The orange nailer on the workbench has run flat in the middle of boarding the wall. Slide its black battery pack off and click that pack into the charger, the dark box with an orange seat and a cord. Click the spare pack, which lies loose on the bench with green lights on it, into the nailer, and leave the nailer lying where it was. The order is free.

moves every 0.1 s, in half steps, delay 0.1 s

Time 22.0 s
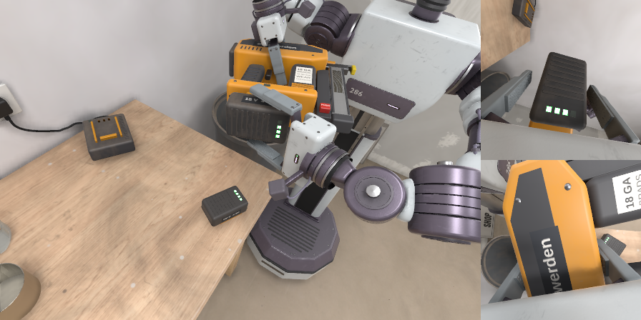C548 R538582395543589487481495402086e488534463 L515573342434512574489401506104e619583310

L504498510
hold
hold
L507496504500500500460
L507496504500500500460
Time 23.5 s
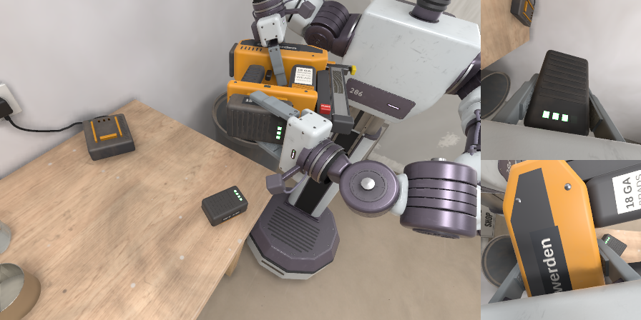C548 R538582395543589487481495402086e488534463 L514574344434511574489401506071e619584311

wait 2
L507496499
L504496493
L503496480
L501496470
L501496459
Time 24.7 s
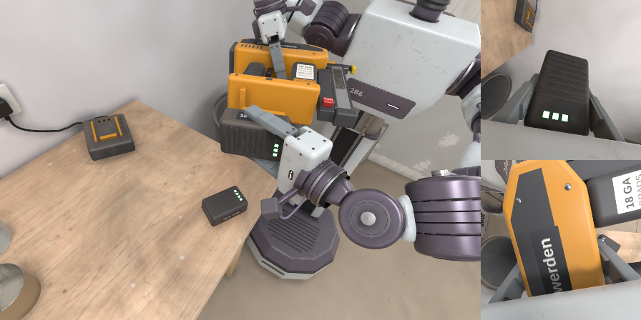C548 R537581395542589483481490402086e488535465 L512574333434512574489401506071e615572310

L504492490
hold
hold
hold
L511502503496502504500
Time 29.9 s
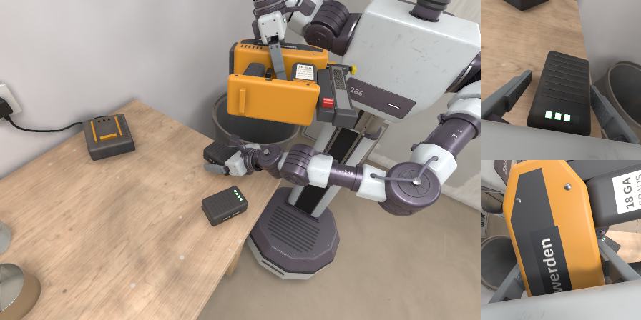C548 R537581394542589482481490402086e488535464 L500657388436559549561500579103e603600329

L510486499
L517472491
L528452483
L535440476
L535436473500496500500
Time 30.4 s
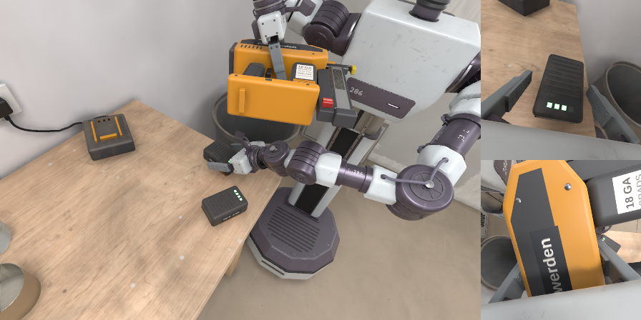C548 R537581394542589482481490402086e488535464 L504650386436559549561500579103e605597325

L531444471500490500500
L522460466500480500500
L512476465500470500500
L507490462500464500500
L504496462500462500500
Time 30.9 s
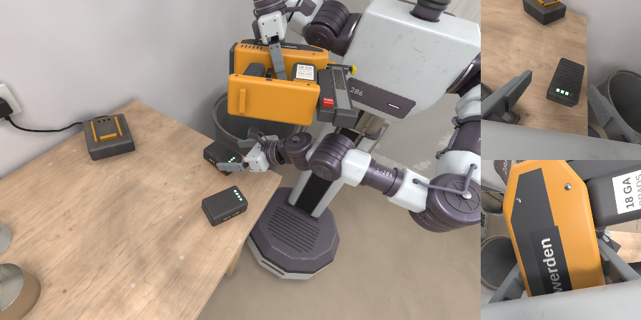C548 R538581394542589482481490402086e488535465 L509640376429559537547500589103e613592317

L505498460500460500500
L505498460500460500500
L505498460500460500500
L505498460499460501500
L508498460499460501500
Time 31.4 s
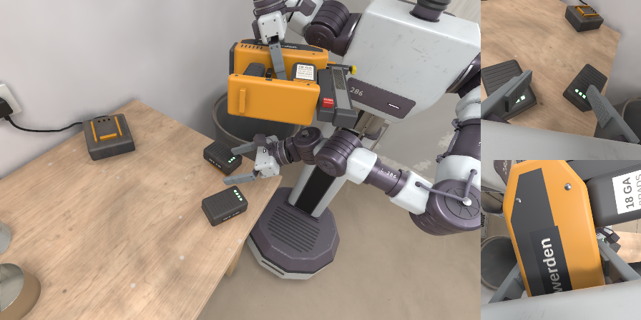C548 R538581394542589482481490402086e488535465 L509640365420560510512500599103e616596317

L510498462500460500500
L510498459500460500500
L511498460500460500500
L511498460499460499500
L511496460499460499500
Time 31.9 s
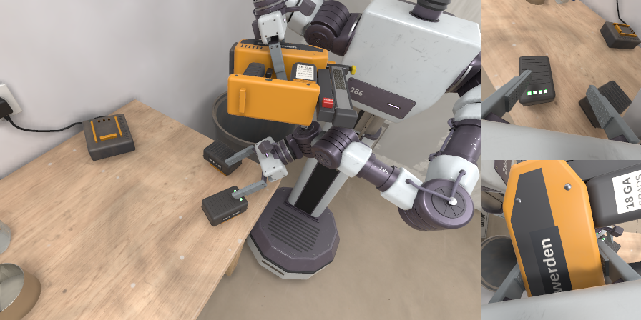C548 R538581394542589482481490402086e488535465 L511641354422560481475499597103e614599320

L511498463500462500500
L512498467500466500500
L511498474499472499500
L508496483499480499500
L507496493
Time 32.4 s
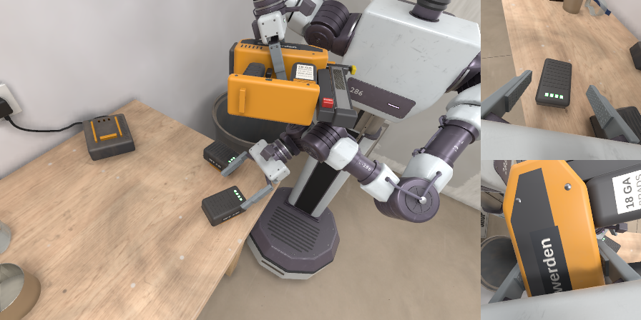C548 R538581394542589482481490402086e488535465 L513641345432560459448500586103e609609330

hold
hold
hold
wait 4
L501502501
L497512497
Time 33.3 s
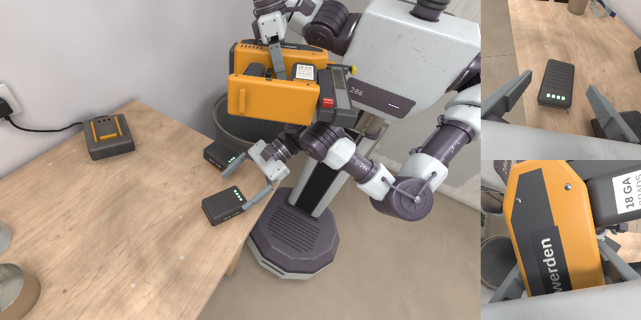C548 R537581394542589482481490402086e488535464 L513641345433560457446500584103e608611332

L490526490
L483536486
L480542483
L480542483
L483536486
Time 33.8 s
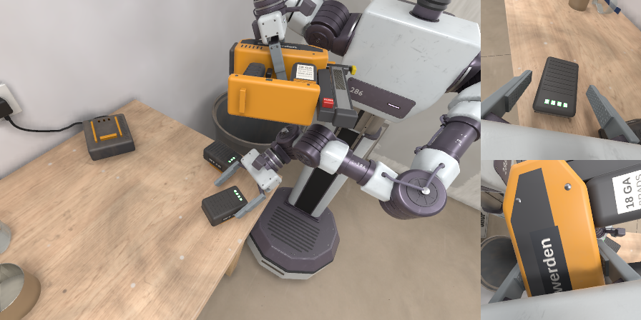C548 R538581394542589482481490402086e488535464 L508649342433560456446501584103e606601327

L487530490
L493518496
L497510497
hold
hold
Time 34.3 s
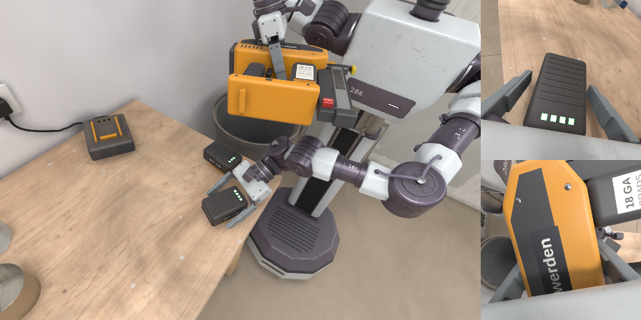C548 R538581394542589482481490402086e488535465 L504657339433560457446500584103e603597327

hold
L504496501500500500460
L504496501500500500460
L504498501500500500460
L504498501499500501460
L504496501499500501460
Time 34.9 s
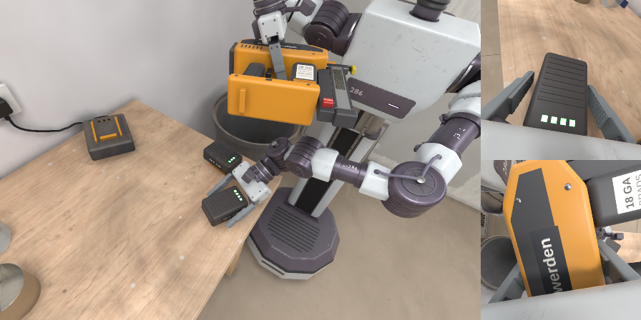C548 R538581394542589482481490402086e488535465 L504657339433561457446500584091e603597327

L504494501500500500460
L504496501501500501460
L503496503501500501490
L503496503500500500490
L503496503500500500490
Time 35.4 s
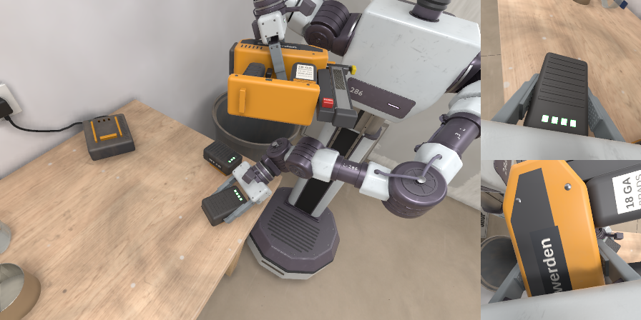C548 R538581394542589482481490402086e488535465 L504657339433560457446500584072e603597327

hold
L504496501
hold
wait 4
L504486501
L506476500
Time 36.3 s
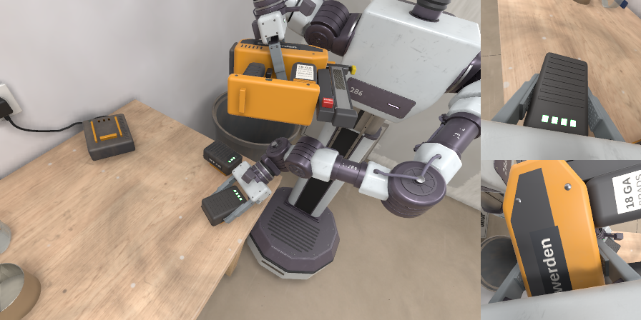C548 R537581394542589482481490402086e488535465 L504657339433560457446501584071e603597327

L507458493501500501500
L513448482504500501500
L519444460511504503500
L526448439516506504500
L531450421518506504500
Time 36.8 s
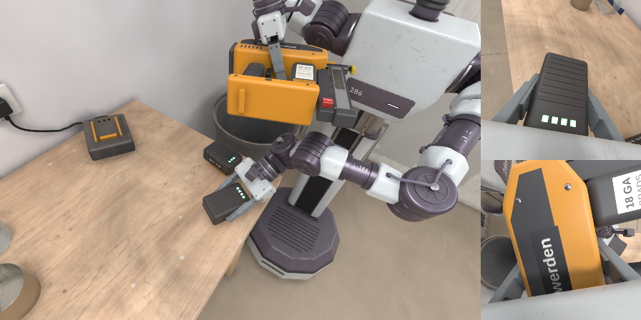C548 R537581395542589482481490402086e488535465 L506648334432562460447497585071e608596323

L533454412521508504500
L533454409521508504500
L532452416521508504500
L526448436524508504500
L519444460527510504500
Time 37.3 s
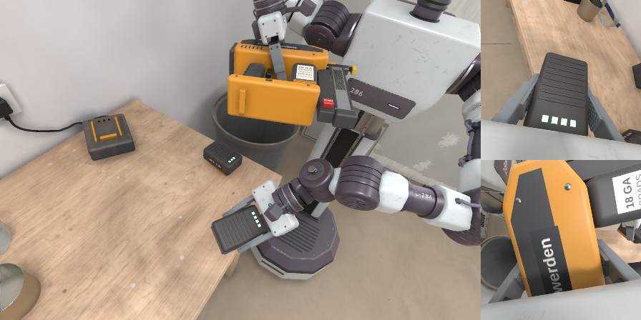C548 R538581394542589483481490402086e488535465 L513638312428566478454479586071e625588309

L510438487531510505500
L503432511534512505500
L499428524534512505500
L497428531534512505500
L496428533537512505500
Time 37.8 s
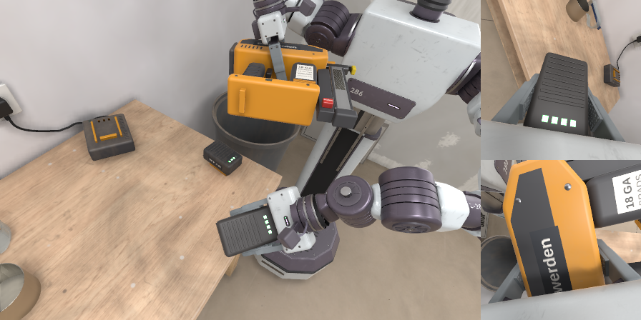C548 R537581394542589482481490402086e488536465 L514623309425566504463453580071e630581305

L497428531537514505500
L499426530535514507500
L500424531535512507500
L500424531535512504500
L499422530535514504500
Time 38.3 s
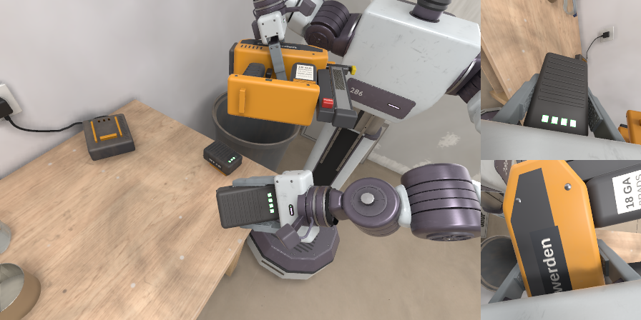C548 R537581394542589483481490402086e488536465 L512605316424556534475427564071e627575305

L499424530537514505500
L500424528535512507500
L502424530535512507500
L503420528537512505500
L503424528535514504500
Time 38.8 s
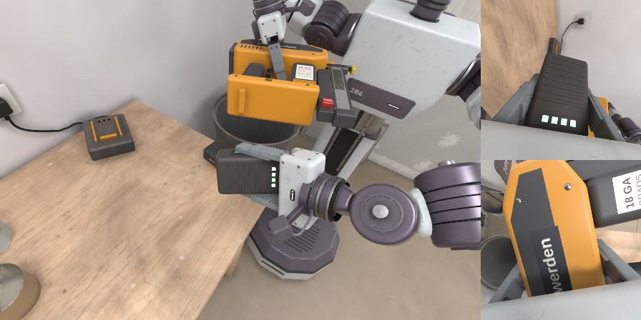C548 R537581394542589483481490402086e488536465 L511586323428537558485409539071e620568308

L504426530534512505500
L506438537528510505500
L510454544521508504500
L515474551514506503500
L517488554
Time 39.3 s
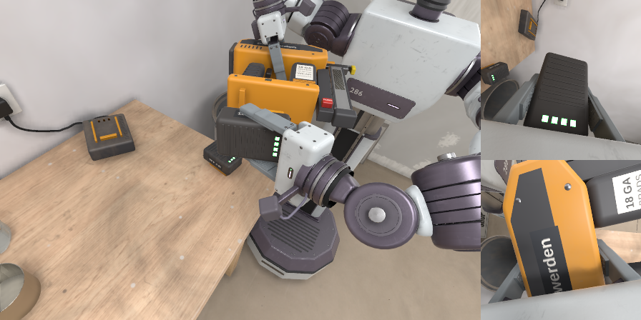C548 R537581394542589482481490402086e488536465 L510570331433517573491401514071e613564311

L517496545
L514496531
L511496517
hold
hold
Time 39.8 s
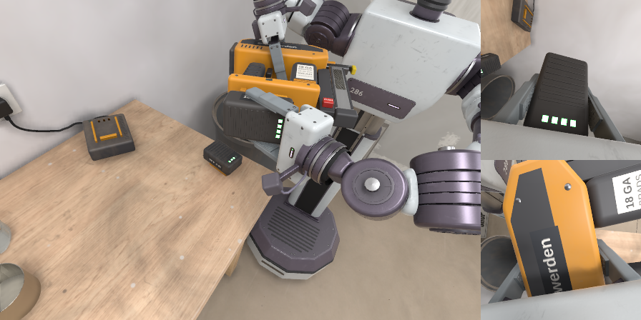C548 R538581394542589482481490402086e488535465 L512570340434515574491401512071e616574310

hold
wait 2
L509494506
hold
L510494504
hold
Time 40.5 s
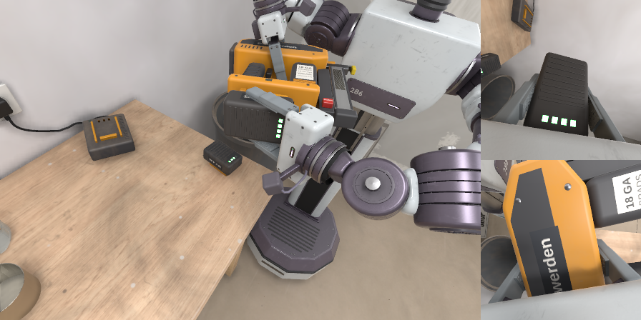C548 R537581394542589483481490402086e488535465 L512570340434515574491401512071e616574310

hold
L507494504501500501500
L507496507
L509496511501498501500
L509496514
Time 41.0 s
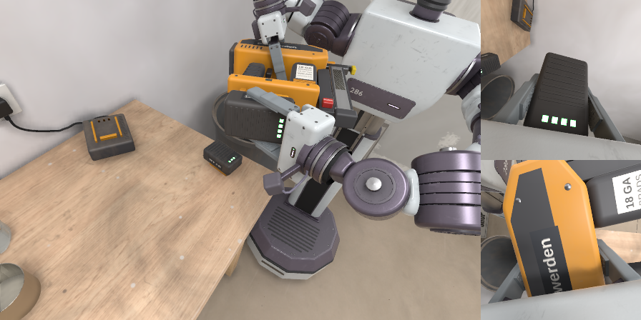C548 R537581394542589482481490402086e488536465 L512570340434514574491401512071e616575310

L510496515
L510496515
L510496515
L510496515
L510494515
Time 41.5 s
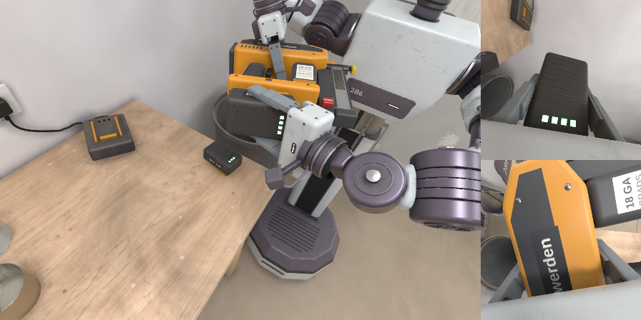C548 R537581394542589482481490402086e488536465 L513570343434514573491401511071e617578310

L509494514
L509494517
L509496520
L510496524
L509496528
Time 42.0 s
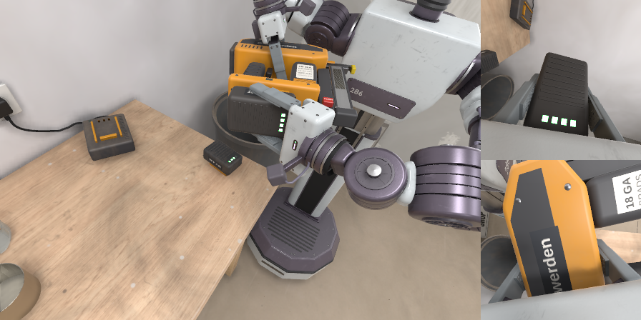C548 R538581395542589483482490402086e488536465 L514570344433514573491401511071e618580310

L509496531
L509496534
L509496537
L509496540
L509496542
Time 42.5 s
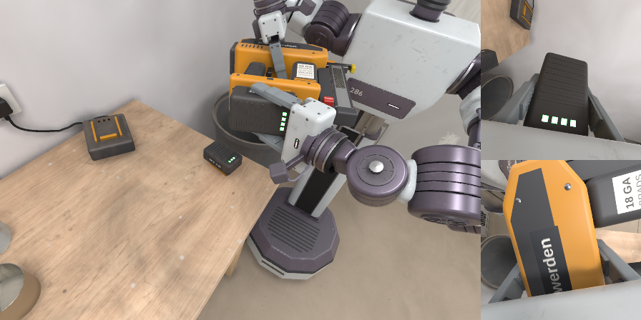C548 R538582396542589483482490402086e488536466 L514571346433514573491401511071e619582310

L509496545
R503480503480500503500 L507494501500500500500
hold
hold
hold
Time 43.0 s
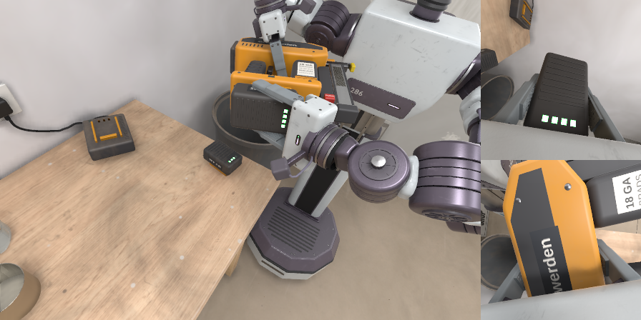C548 R538581397542589483483489402086e488537467 L514570347433514573491401512071e619582310

hold
hold
L507494504500500500500
hold
hold
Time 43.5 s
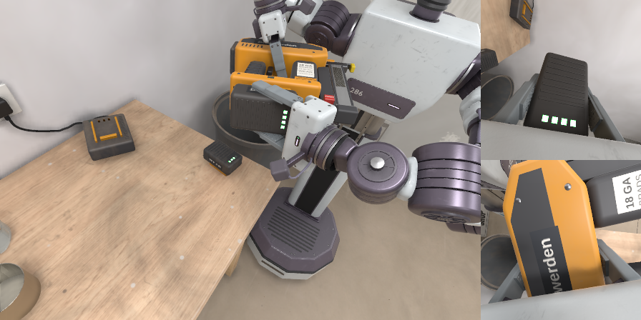C548 R538582397542589483483489402086e488537467 L514570346433515573492401512071e619582310

hold
R503482497
L507494501
hold
L507494504
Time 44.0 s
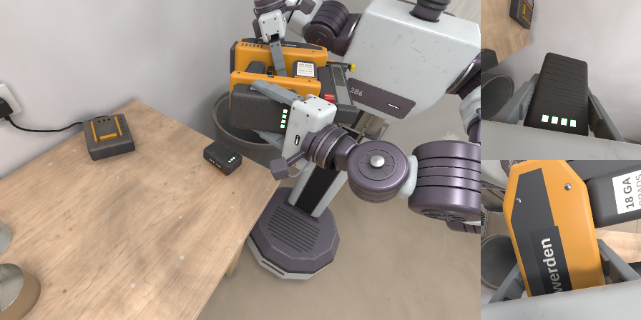C548 R538582397542589482483489402086e488538467 L514570347433515573492401512071e619582310

hold
hold
hold
L507498501500500500532
hold
hold
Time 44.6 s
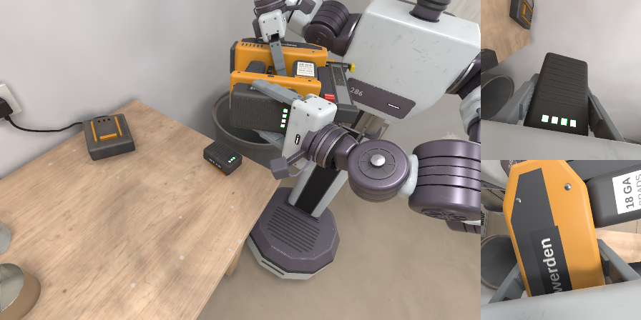C548 R538582397542589482483489402086e488538467 L514570347433515572492401512072e619582310

hold
hold
hold
hold
L508498494
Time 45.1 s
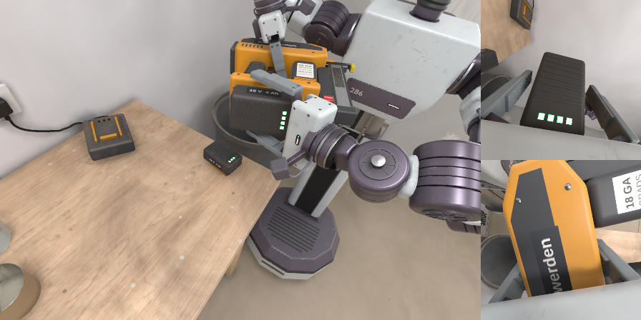C548 R538582398542589483482490402086e488537467 L514570347433515572491401512103e619582310

L513498479501500501500
L519494460
L526490445
R500484489480504503500 L533486438
R491492480482510502500 L538480433500498500500
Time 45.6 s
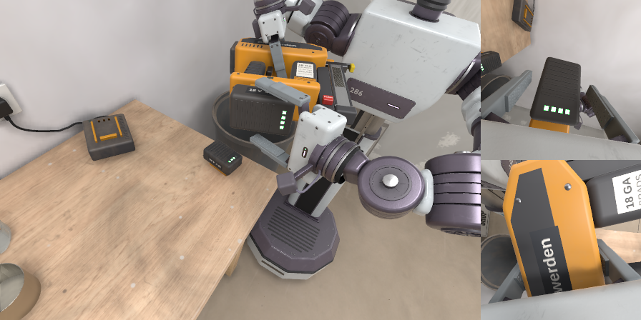C548 R538582398542589483482490402086e488537467 L517570339433514573492401512103e621578308

R479502465483520500500 L543470439
R464512448483528500500 L551456446500500500500
R457520435483534503500 L556446457e534440483
R454522432483538503500 L561438467
R456522431483538503500 L555446478
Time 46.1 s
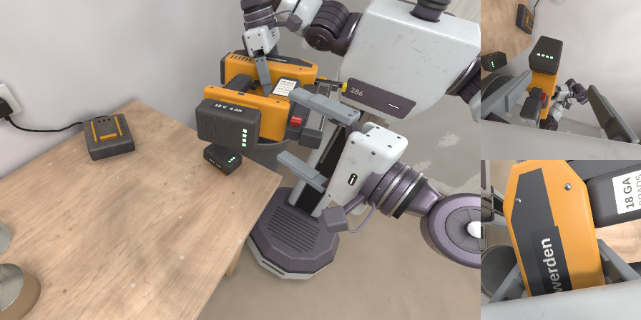C548 R531589388540589477463493407086e487539463 L527561322432514572492401511103e629566303

R453522431483538506500 L544458493e524464496
R451522432484542507500 L524476498
R449522433483538509500
R449520433485536510500e495476436 L509496506
R450520431487536510500e498472428
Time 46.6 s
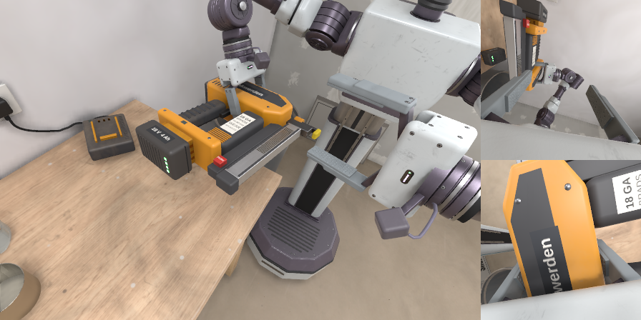C548 R519601370533588466433497426086e484541455 L535553318432514572491401511103e636559301

R454518432486538511500e499486429 Le492496503
R454520438485538513500e504504436 Le487504504
R450518440485538513500e508506432 Le486504506
R449516438486536514500e509504425 Le486500506
R449516438487536516500e512504416 Le486500506
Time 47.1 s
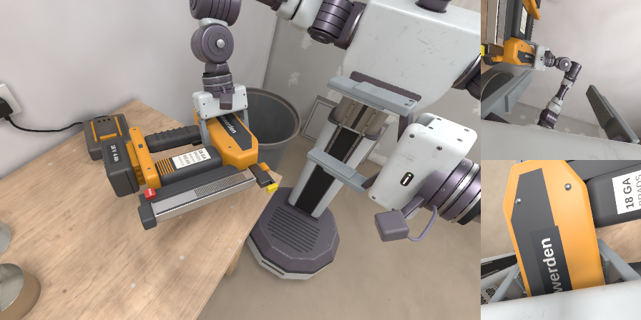C548 R506613352524589461411503454086e482538441 L535553318432514572491401511103e637558301

R450516437489536517500e515506411 Le486500506
R451516438490536518500e518508408 Le486502506
R451516438492538517500e522510401 Le486502506
R450516440492538517500e526514397 Le486502506
R449514441493536518500e530518392 Le486500506
